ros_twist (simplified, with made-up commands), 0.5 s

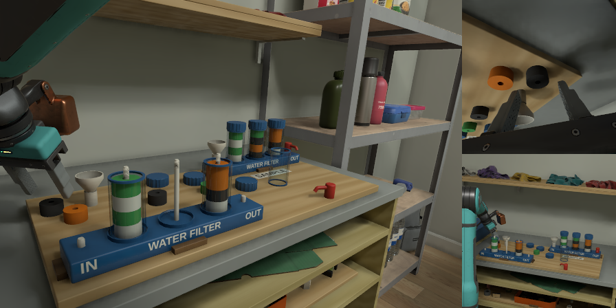R 710 72 65, 31 -37 -88, 77 64 0, 58. Camera 144 185 267, 70 -67 -25, -68 -73 5

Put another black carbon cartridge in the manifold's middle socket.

twist: {linear: {x: 0.000, y: 0.001, z: -0.051}, angular: {x: 0.00, y: 0.00, z: 0.00}}
gripper: {position: 0.047}
